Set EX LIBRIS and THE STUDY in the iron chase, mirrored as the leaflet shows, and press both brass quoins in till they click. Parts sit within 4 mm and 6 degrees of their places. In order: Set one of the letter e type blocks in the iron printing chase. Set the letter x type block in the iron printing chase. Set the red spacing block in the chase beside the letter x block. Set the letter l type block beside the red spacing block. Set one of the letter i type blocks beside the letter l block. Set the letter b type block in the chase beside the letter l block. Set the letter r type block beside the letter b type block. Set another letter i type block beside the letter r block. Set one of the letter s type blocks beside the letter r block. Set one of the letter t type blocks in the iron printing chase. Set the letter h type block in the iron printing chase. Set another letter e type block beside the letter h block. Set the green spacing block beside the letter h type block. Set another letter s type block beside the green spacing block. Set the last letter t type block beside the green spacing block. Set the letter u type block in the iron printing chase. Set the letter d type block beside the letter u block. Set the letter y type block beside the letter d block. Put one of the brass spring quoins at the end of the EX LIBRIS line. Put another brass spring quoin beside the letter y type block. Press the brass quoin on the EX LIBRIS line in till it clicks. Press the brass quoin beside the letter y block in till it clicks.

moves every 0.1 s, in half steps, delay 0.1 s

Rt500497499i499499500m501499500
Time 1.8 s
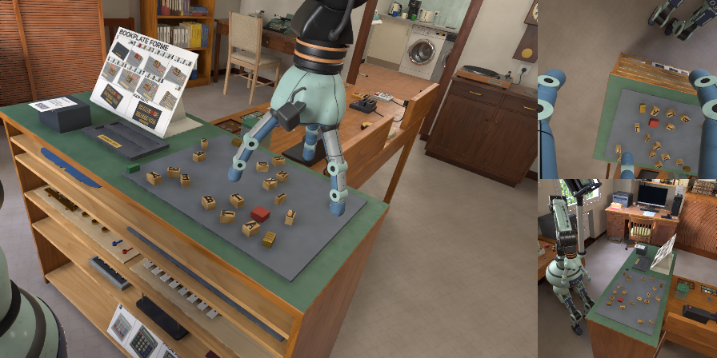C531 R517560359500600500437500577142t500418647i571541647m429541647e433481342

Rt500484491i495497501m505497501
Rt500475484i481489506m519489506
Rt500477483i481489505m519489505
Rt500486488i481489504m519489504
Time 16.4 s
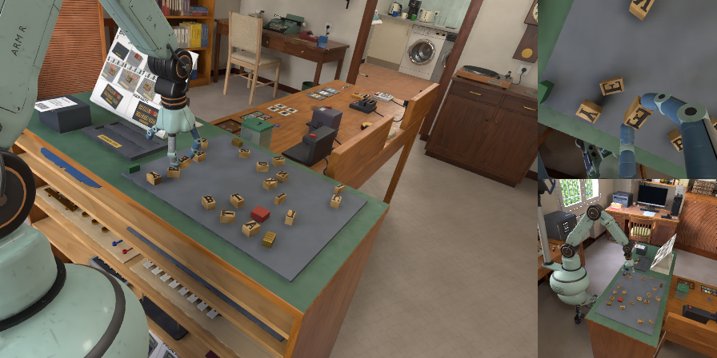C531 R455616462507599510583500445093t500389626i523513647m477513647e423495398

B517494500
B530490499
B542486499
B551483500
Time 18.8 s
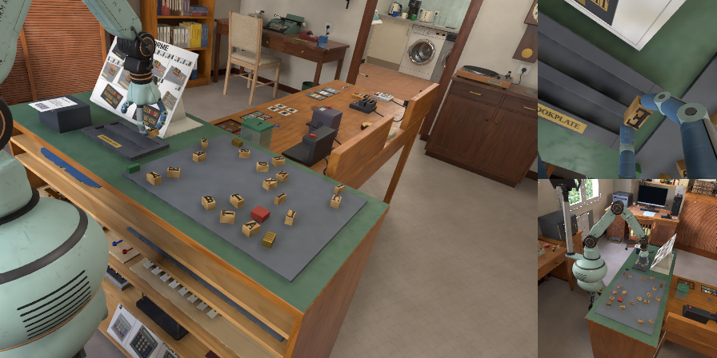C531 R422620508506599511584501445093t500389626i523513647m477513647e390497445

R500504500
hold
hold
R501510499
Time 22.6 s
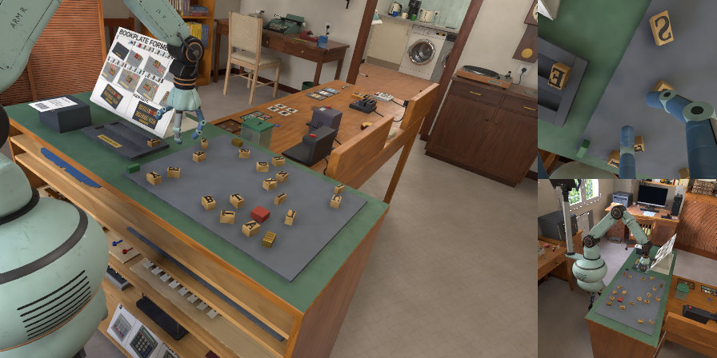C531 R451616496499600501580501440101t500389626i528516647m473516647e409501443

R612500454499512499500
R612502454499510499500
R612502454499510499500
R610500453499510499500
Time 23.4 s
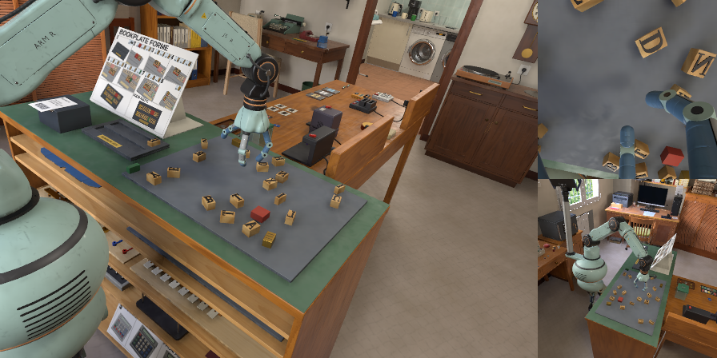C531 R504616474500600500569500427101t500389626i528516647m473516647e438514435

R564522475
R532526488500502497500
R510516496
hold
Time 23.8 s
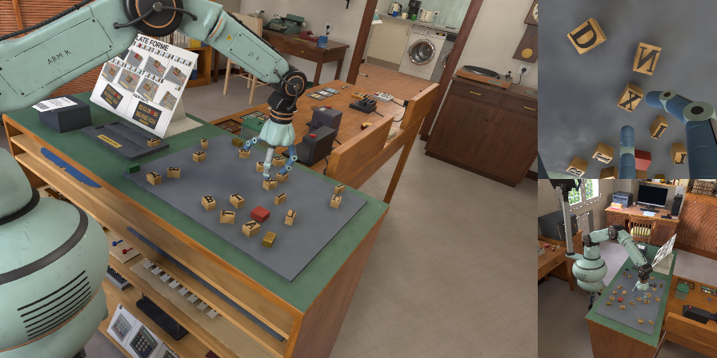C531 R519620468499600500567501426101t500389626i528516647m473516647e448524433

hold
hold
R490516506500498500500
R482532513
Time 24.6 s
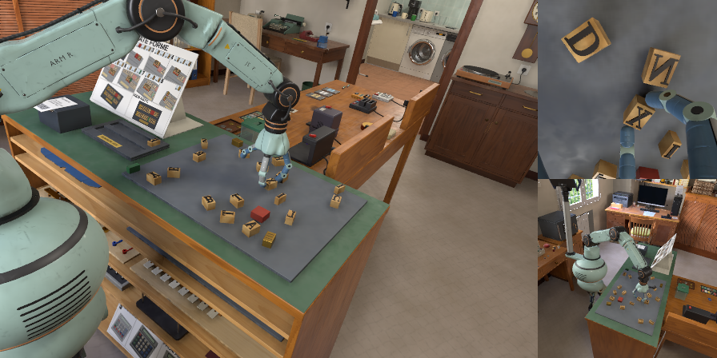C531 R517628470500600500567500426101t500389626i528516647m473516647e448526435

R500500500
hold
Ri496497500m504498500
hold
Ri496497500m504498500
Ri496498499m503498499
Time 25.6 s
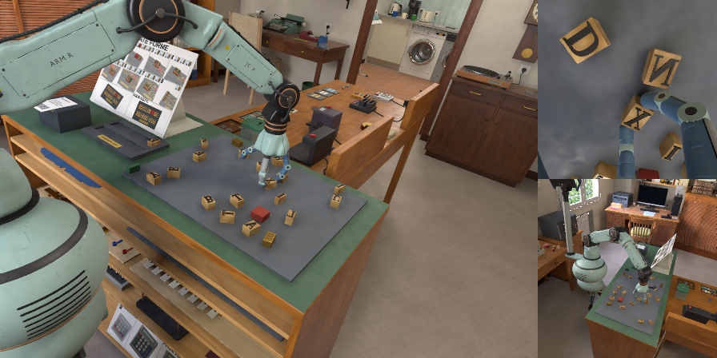C531 R517629470500600500567500426093t500389626i523512647m477512647e448526435

Ri492499498m508500498
Ri492500498m508501498
hold
hold
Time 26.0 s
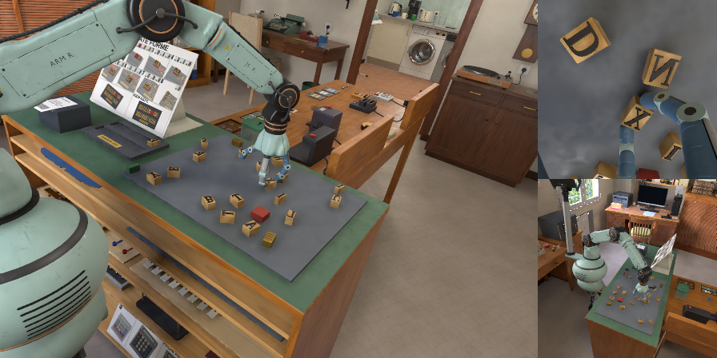C531 R517629470500600500567500426093t500389626i523512647m477512647e448526435

R500482500
R494462502
R468448512500498500500
R438446526500496500500
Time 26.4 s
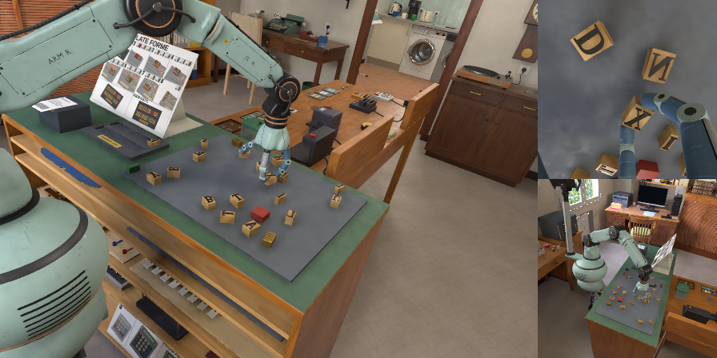C531 R515623471500600500568500426093t500389626i523513647m477513647e447524434

R409462539501496499500
R390484547503494497500
R382494548504492499500
R382498548504492499500
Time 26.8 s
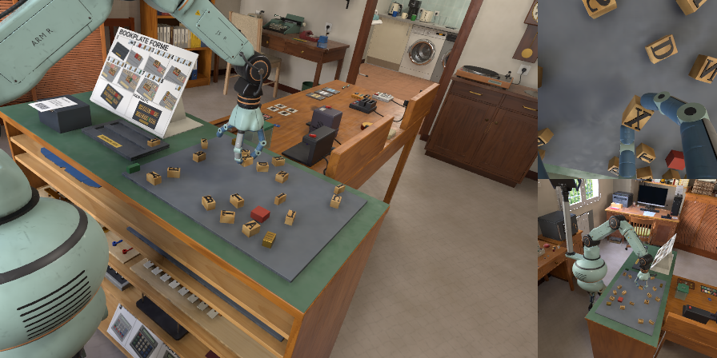C531 R498617478502600502570500429093t500389626i523513647m477513647e433511437

R384500547503492497500
R382500548503492497500
R382498548504492499500
R387498547506490498500
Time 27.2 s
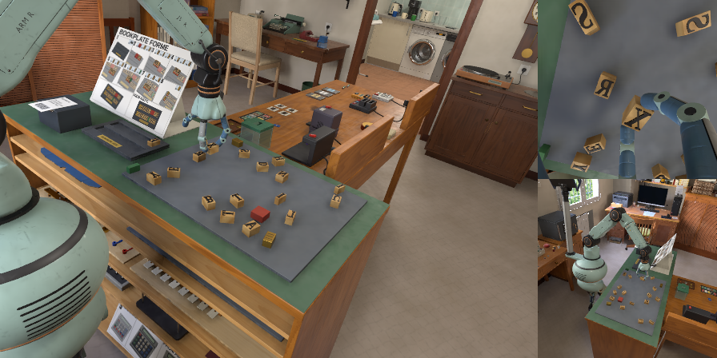C531 R468616491505600505575500434093t500389626i523513647m477513647e416502440

R385500549506490498500
R382500548504492499500
R382500548504492499500
R387500547504492499500
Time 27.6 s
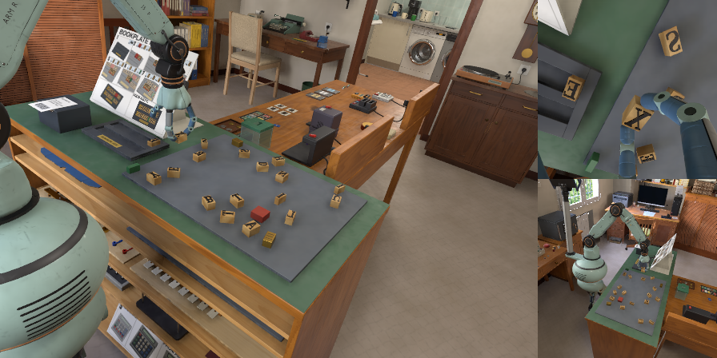C531 R442616501507599509579500439093t500389626i523513647m477513647e401498442

R393506545501494499500
R406514541501496499500
R439522528
R471526512
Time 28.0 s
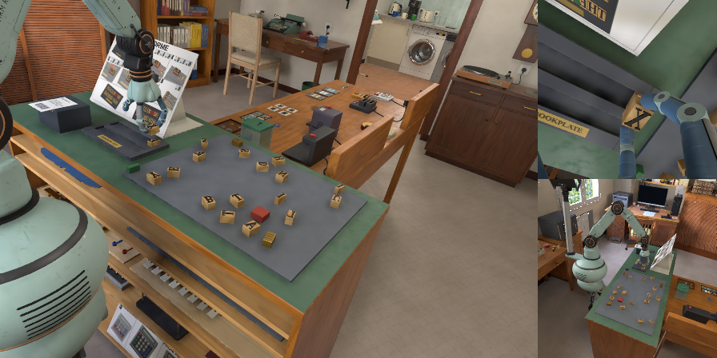C531 R422618510508599511581499442093t500389626i523513647m477513647e389497445

R491518502
hold
R500500500
hold
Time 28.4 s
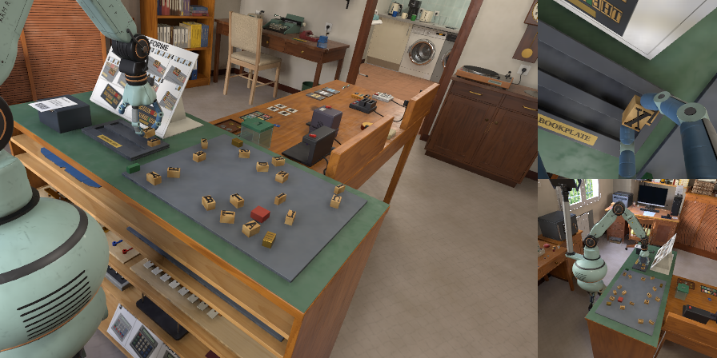C531 R418622511508599511582500442093t500389626i523513647m477513647e388499448

R500502500
R501510499500502503500
R503520500501502504500
R503524500
R501522499
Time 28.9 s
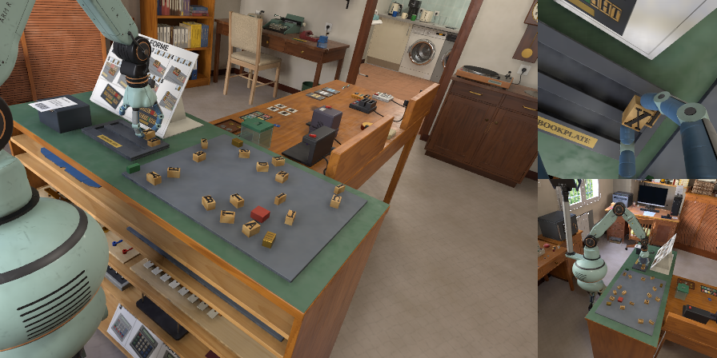C531 R418624512506599511581502441093t500389626i523513647m477513647e389500449

R497512497
R497506497499500501500
R501504499491500505500
R505506503485500510500
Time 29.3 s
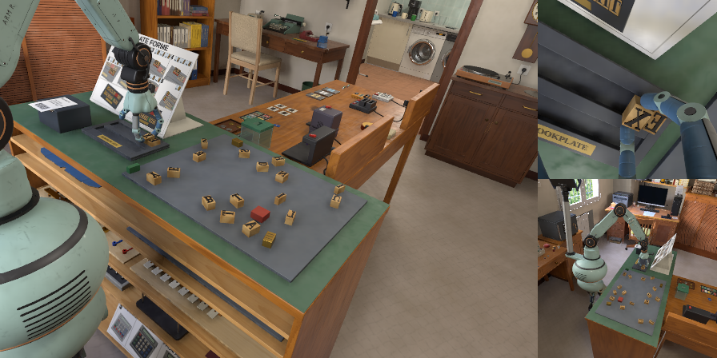C531 R418627511505599511581502442093t500389626i523513647m477513647e390502450

R505508503485500510500
R504506502491500505500
R503502500497500503500
hold
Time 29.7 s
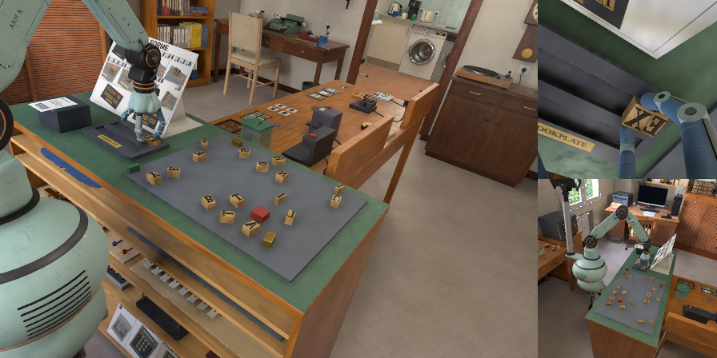C531 R419628511499600502581501441093t500389626i523513647m477513647e393505454

hold
Ri504502500m496502500
hold
hold
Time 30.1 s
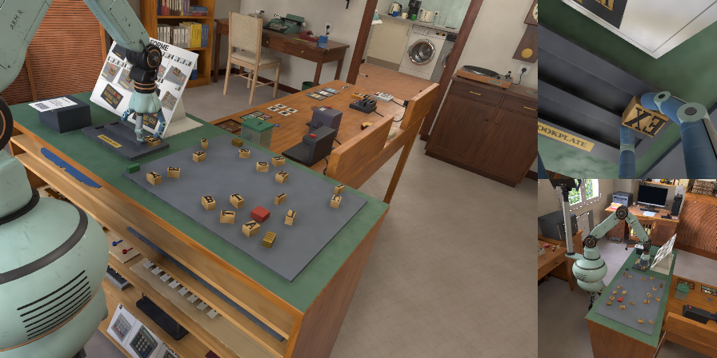C531 R419628511499600501581502441095t500389626i524513647m476514647e393506454

Ri502501500m498502500
Rm499500500
Ri499500500m501500500
Ri499500500m501500500
hold
Ri501500500m499500500
hold
Ri501501499
hold
R500496500
R500480500
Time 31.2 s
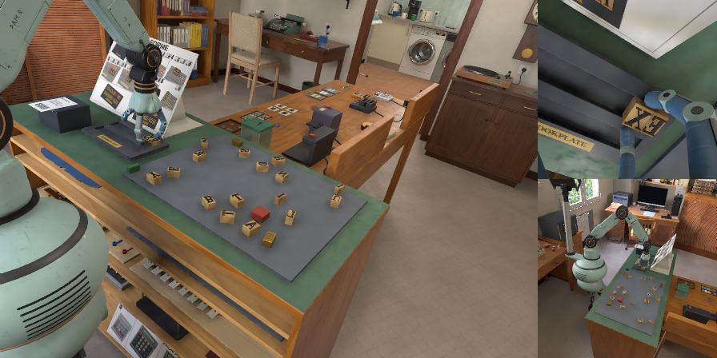C531 R419628511499600501581502441100t500389626i527516647m473515647e393505454

R504464496m499501499
R527452479
R552448456
R575464436i501500500
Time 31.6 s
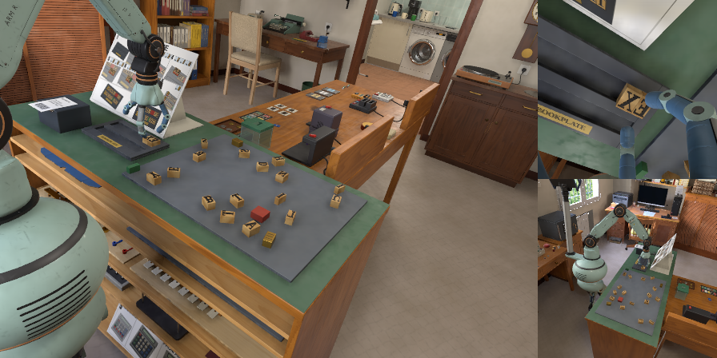C531 R423620508499600502581502441100t500389626i527516646m473516647e393502450

R586486426
R592496420497498500500
R595498418
R595500418499498499500
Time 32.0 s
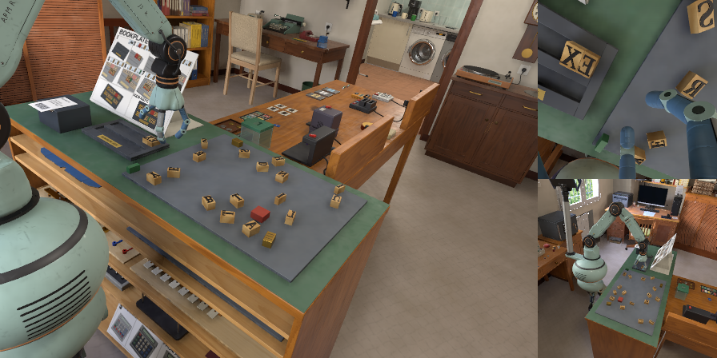C531 R443616491498600501581502442101t500389626i528516647m472516646e401497441

R593502418
R592502420497498497500
R594500419
R594500419499498499500
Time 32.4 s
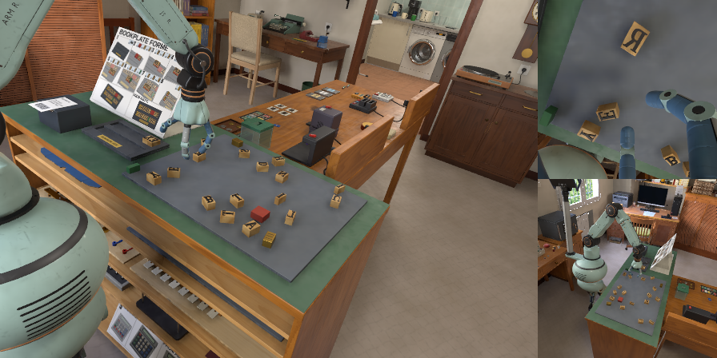C531 R463616473499600501582502443101t500389626i528516647m472516646e411496434

R594502419499498499500
R594502419
R594500419499498499500
R594500419
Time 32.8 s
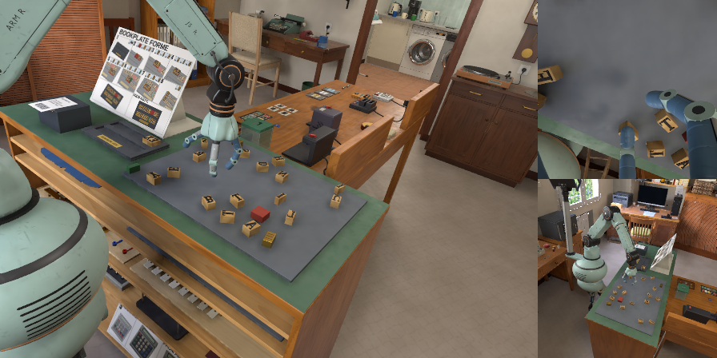C531 R484616455499600501583502444101t500389626i528516647m472516646e423498427

R592502420497498497500
R589506426
R582512432
R555522454
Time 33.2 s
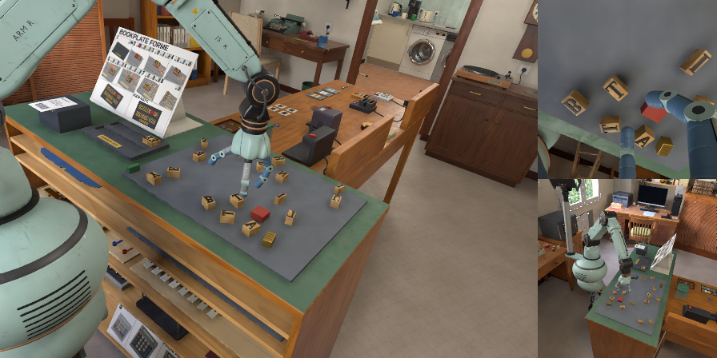C531 R504617438499600500584501445101t500389626i528516647m472516646e436503419

R527528476
R507520493
hold
hold
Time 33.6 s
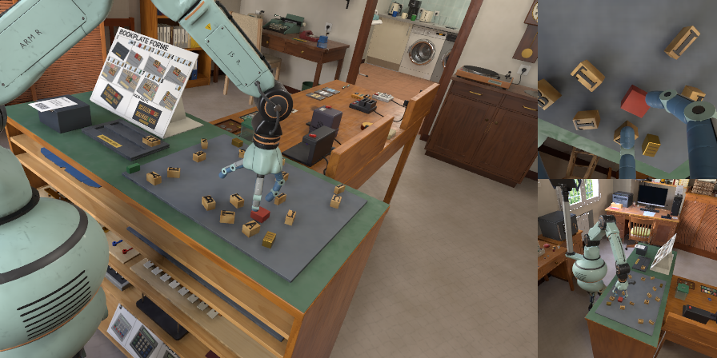C531 R510622433500600500584500445101t500389626i528516647m472516646e443507416

hold
R501516499
R503532500
R503536500
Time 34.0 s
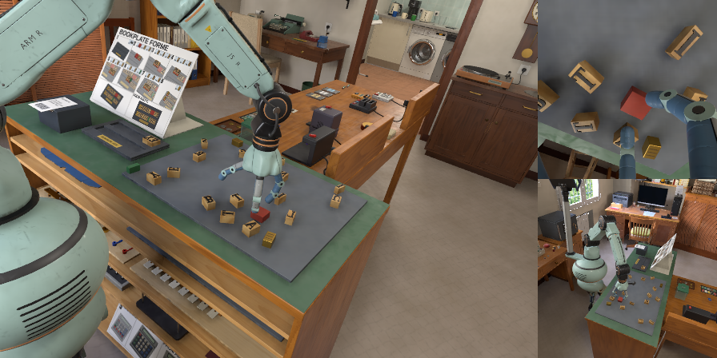C531 R510624433500600500584500445101t500389626i528516647m472516646e443508416

R500526500
R497514500
hold
hold
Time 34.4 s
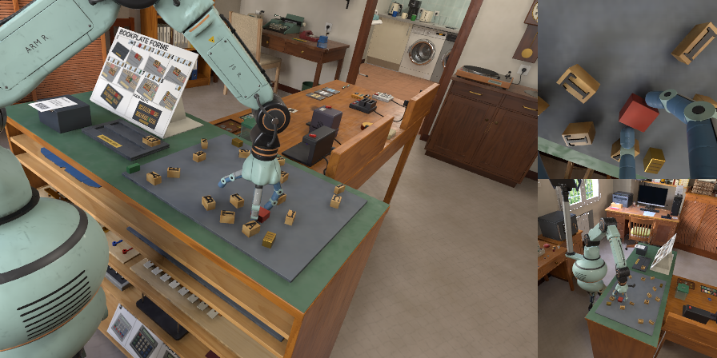C531 R510629433500600500584500445101t500389626i528516647m472516646e445511417

hold
Ri497498501m503498501
hold
Ri496498500m504498500
Ri495498499m505497499
hold
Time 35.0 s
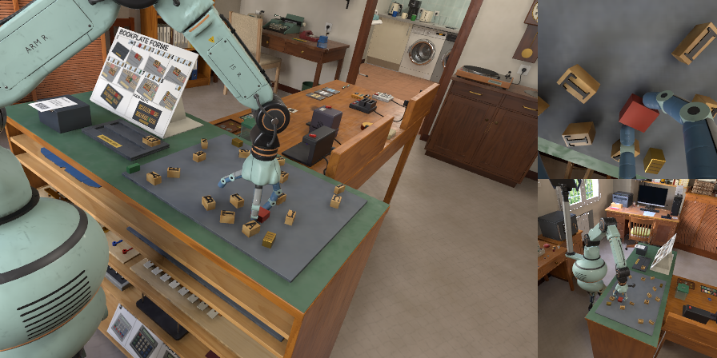C531 R510629433500600500584500445097t500389626i525514647m475515647e445510417

Ri496498499m504498499
Ri495498499m505498499
hold
Ri494499499m506499499
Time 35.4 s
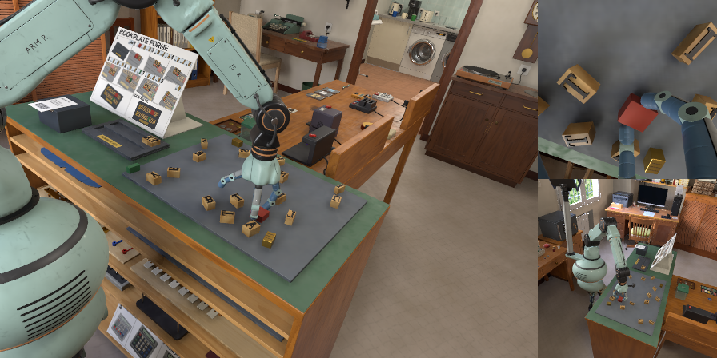C531 R510629433500600500584500445094t500389626i523513647m477512647e445510417

Rm507500499
Ri493500498
hold
R500498500
R500482500
R497464503
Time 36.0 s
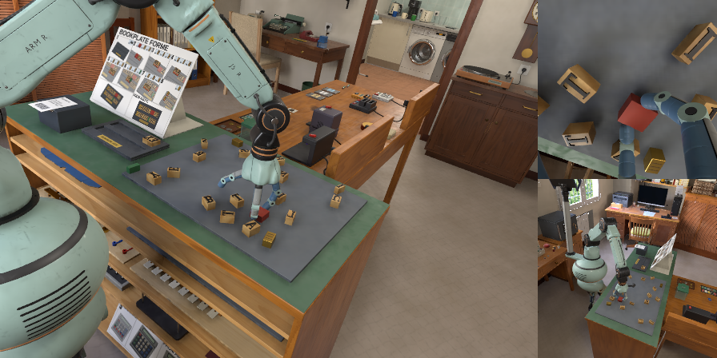C531 R510629433500600500584500445093t500389626i523513647m477513648e445510417

R478448520
R451446541
R428462561501500499500
R414482574
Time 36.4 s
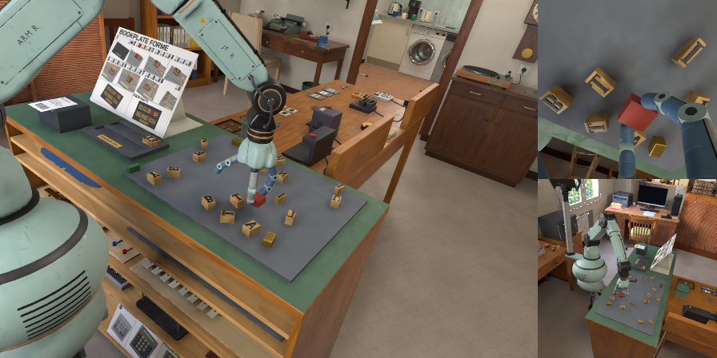C531 R505619437500600500584500445093t500389626i523513647m477513648e438504418

R408494577503500500500
R406498578504500499500
R406500578504502499500
R406500578504502499500
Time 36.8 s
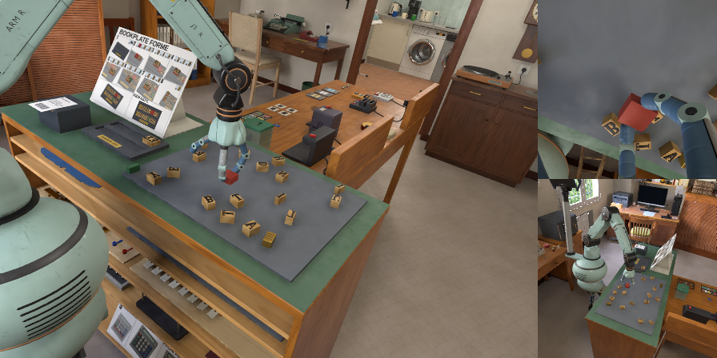C531 R488616452502600501584499445093t500389626i523513647m477513648e424497425

R406500578
R409500578504500499500
R409500578
R406500578504500499500
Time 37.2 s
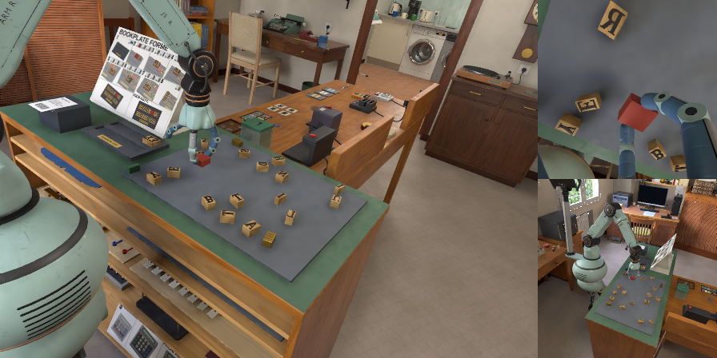C531 R464616472504600504583499444093t500389626i523513647m477513648e411494432

R408498580504502499500
R406498578504502499500
R406500578504500499500
R409500578504500499500
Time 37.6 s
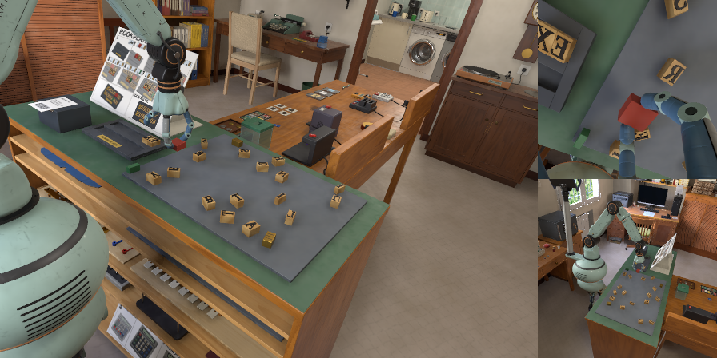C531 R443616489506600506582498443093t500389626i523513647m477513648e399494438

R408500580504500499500
R411502577
R417508572503500500500
R425516564
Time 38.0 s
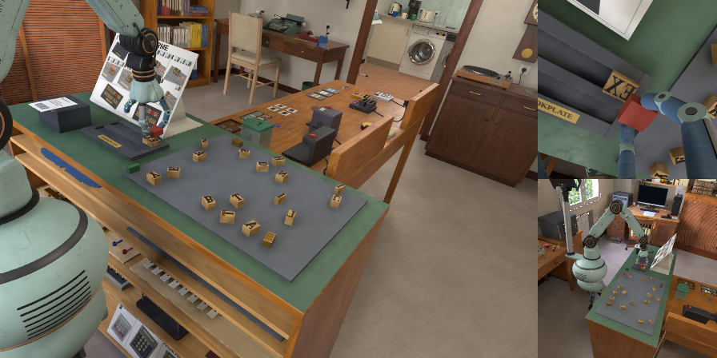C531 R426616504508599508582498443093t500389626i523513647m477513648e390496444

R454522541
R481526517
R496518504
hold
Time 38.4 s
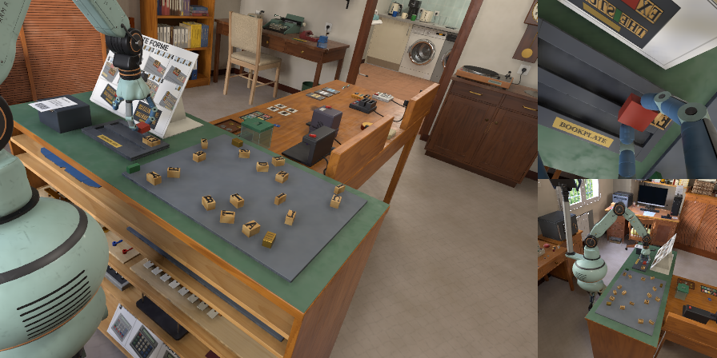C531 R412621516508599509582498443093t500389626i523513647m477513648e385501450

R500500500
hold
R500502500
R503512500500500503500
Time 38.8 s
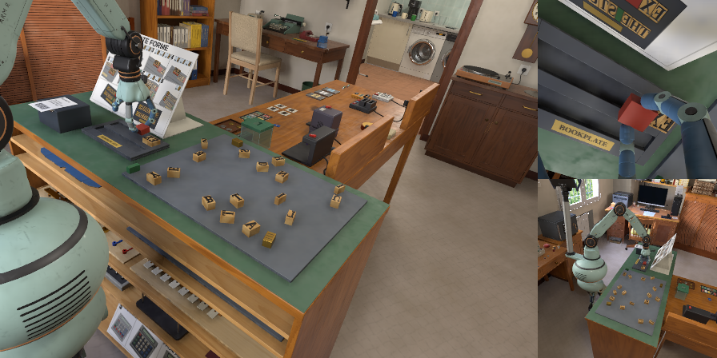C531 R412622516508599509582499443093t500389626i523513647m477513648e386501450

R504522499498502504500
R504522499
R501520499499500501500
R497512497
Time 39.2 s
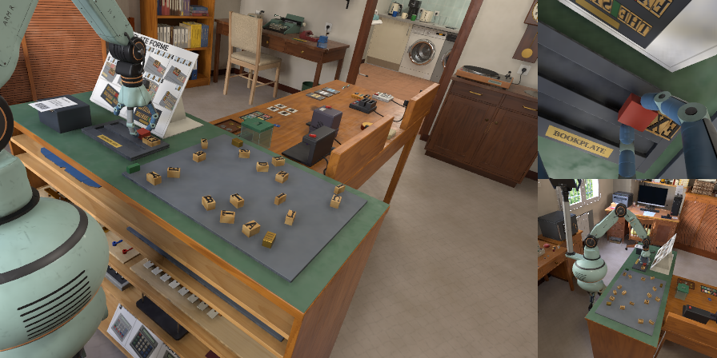C531 R412626516506600508582500443093t500389626i523513647m477513648e387503452

R497506497499500501500
R500506500493500507500
R505506503485500510500
R507506502485500510500
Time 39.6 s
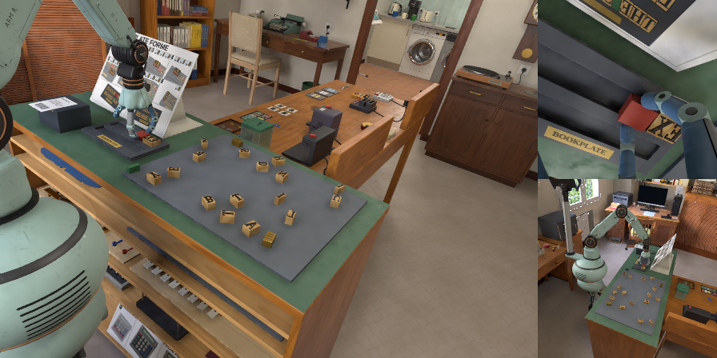C531 R412628516502600504582500443094t500389626i523513647m477513648e388505454

R504502502491500505500
R503500500497500503500
hold
hold
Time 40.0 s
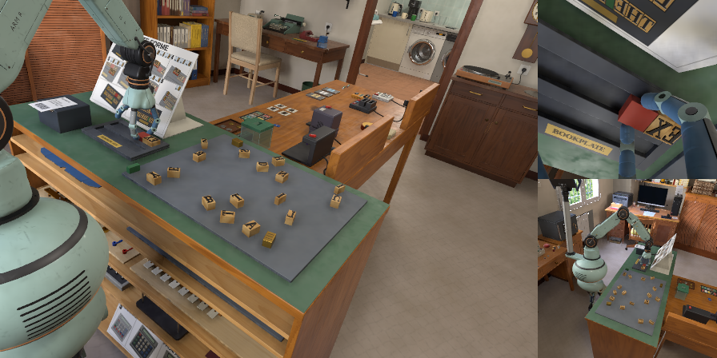C531 R413628516498600498582500443094t500389626i523513647m477513648e390508457

hold
Ri504502500m496502500
Rm497502500
Rm497502499
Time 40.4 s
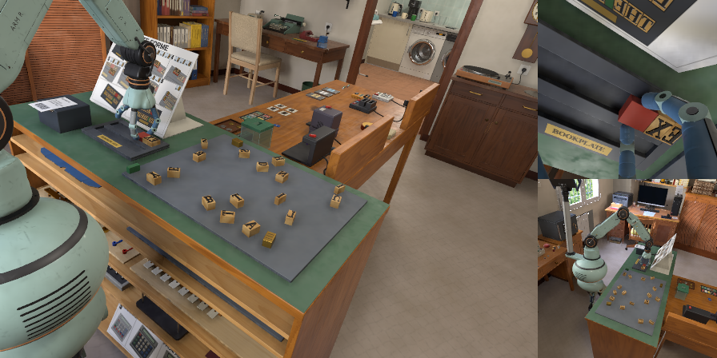C531 R413628516498600498582501443096t500389626i525514647m475514648e390508457

Ri502502500m498502500
Ri501501500m498501500
Rm499501500
hold
hold
Rm499500499
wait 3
R500480500
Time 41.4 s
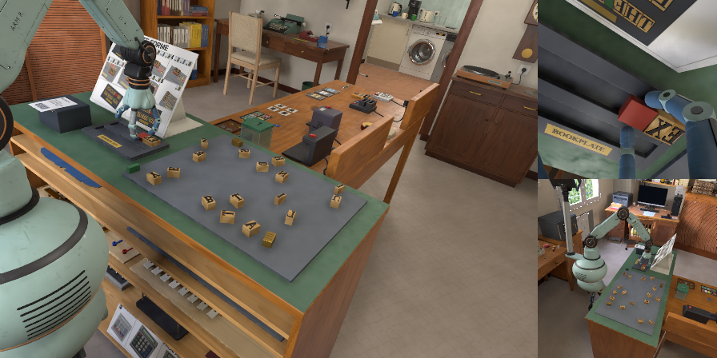C531 R413628516498600498582500443101t500389626i527516647m472516647e390508457

R506458495
R533448476
R562450455499498499500
R587466438500494500500
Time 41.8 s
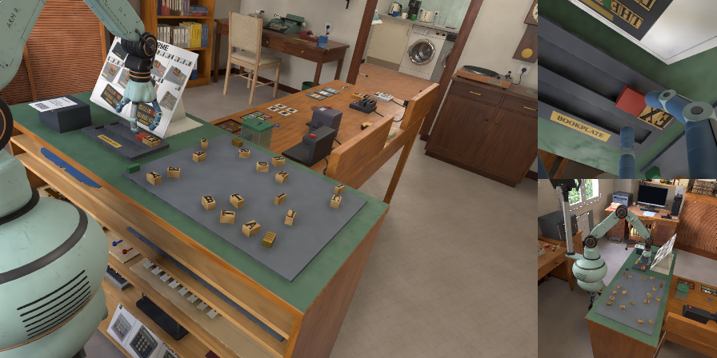C531 R416621513498600498582500443101t500389626i527516647m472516646e391504452

R601486426500492500500
R606496424499492499500
R608500423499492499500
R607502421500492500500
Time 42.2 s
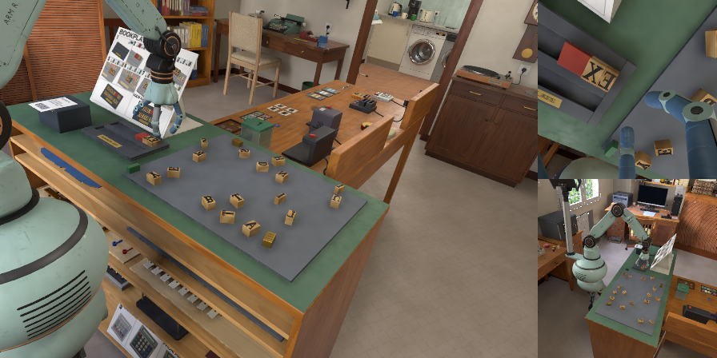C531 R437616498498600499585501447101t500389626i527516647m472516646e400499444

R607502421500490500500
R606500424500490497500
R605500425500490497500
R605500422499490499500
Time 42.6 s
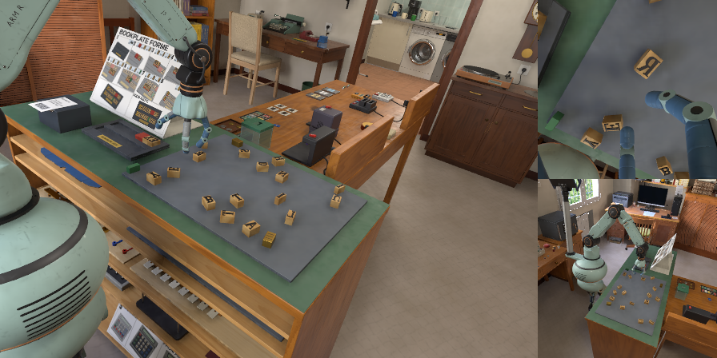C531 R458616483498600499588502452101t500389626i527516647m472516646e412498438

R608500423499490499500
R606502424500490497500
R606502424500490497500
R606500424500490497500
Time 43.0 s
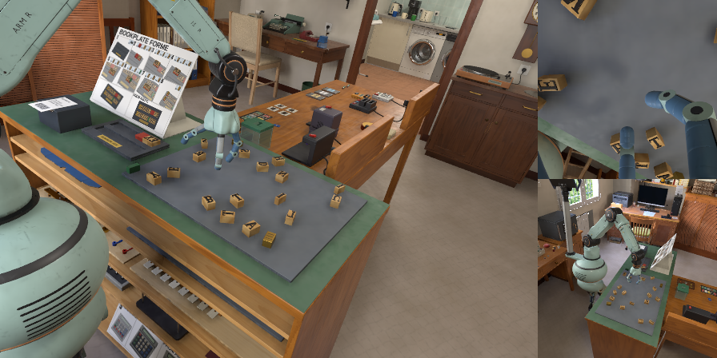C531 R484616464499600500592501460101t500389626i527516647m472516646e425501430

R606500424500492497500
R606502424499492499500
R606502424499492499500
R603506427500494497500
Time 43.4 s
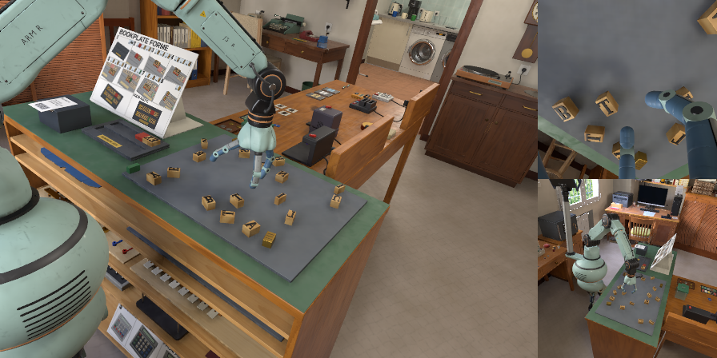C531 R508616447499600500594501467101t500389626i527516647m472516646e440507422

R593512433500496497500
R564520454
R531526478
R512518492
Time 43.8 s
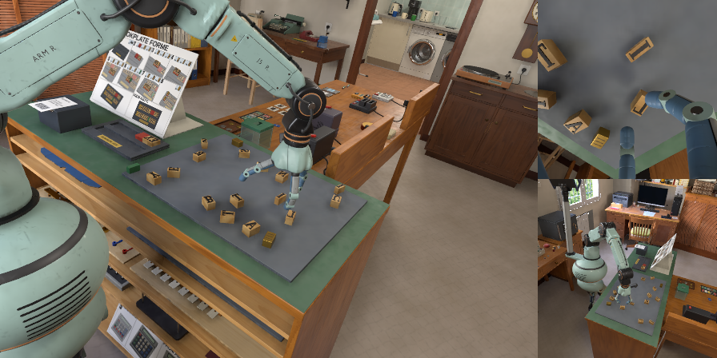C531 R526618434499600500595501470101t500389626i527516647m472516646e452517415

hold
R499502501
hold
R499504501
